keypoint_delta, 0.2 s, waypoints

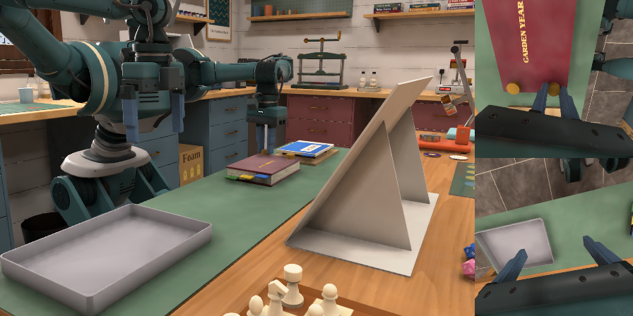R -146 122 714, 0 100 0, 51 0 86, 110. L 82 238 1100, 1 100 0, -73 0 68, 23. Base. Camera 291, 0 23 97, 100 -1 0

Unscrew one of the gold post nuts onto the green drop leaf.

R500500500 L500500500494500515506500485 B500500500
